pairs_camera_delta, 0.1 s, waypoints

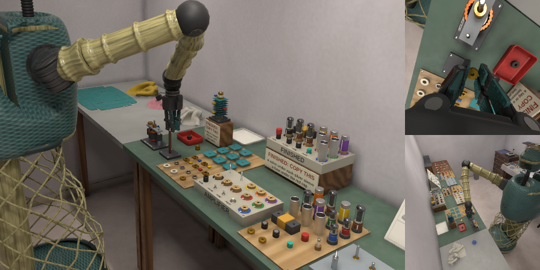R -135 -39 1931, -2 92 38, 70 -26 66, 20. Base. Camera 819, 2 -92 -38

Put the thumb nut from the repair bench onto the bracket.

position x=-41 y=-21 z=+10 rotation rx=+0.4 ry=-6.9 rz=-2.2 grip=-8 | base forward=+0 left=+0 turn_left=+0.0
